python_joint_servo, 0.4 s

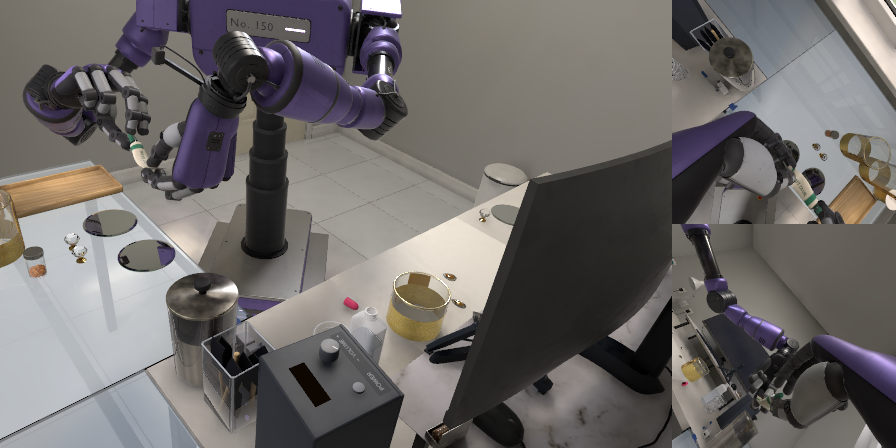R joints 19 37 -2 123 97 -39 -59, 729 -226 316, 67 60 -44, 4 57 82, 23, tips 26 57 218, 41 107 219, 11 106 219, -17 70 115, -37 68 104. L joints 84 3 -53 60 81 -97 93, 817 -141 281, -51 -69 -51, -54 -20 82, 0, tips 26 -69 217, 42 -93 218, 11 -93 218, -18 -75 98, -39 -73 89. Torso joints 375. Camera 1797 235 806, -85 3 -53, -4 99 11
right.servo_j([0.332, 0.641, -0.043, 2.153, 1.699, -0.680, -1.031])
right.gripper.move(0.023)
right.move_thumb(0.026, 0.057, 0.218)
right.move_index(0.041, 0.107, 0.219)
right.move_middle(0.011, 0.106, 0.219)
right.move_ring(-0.017, 0.070, 0.115)
right.move_little(-0.037, 0.068, 0.104)
left.servo_j([1.472, 0.044, -0.932, 1.043, 1.409, -1.689, 1.630])
left.gripper.move(0.000)
left.move_thumb(0.026, -0.069, 0.217)
left.move_index(0.042, -0.093, 0.218)
left.move_middle(0.011, -0.093, 0.218)
left.move_ring(-0.018, -0.075, 0.098)
left.move_little(-0.039, -0.073, 0.089)
torso.move(0.375)

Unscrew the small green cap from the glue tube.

right.servo_j([0.337, 0.635, -0.052, 2.147, 1.693, -0.676, -1.035])
right.move_thumb(0.026, 0.057, 0.217)
right.move_little(-0.037, 0.069, 0.103)
left.servo_j([1.472, 0.044, -0.932, 1.042, 1.410, -1.690, 1.628])
left.move_thumb(0.029, -0.092, 0.209)
left.move_index(0.039, -0.084, 0.215)
left.move_middle(0.011, -0.085, 0.215)
left.move_little(-0.038, -0.073, 0.089)
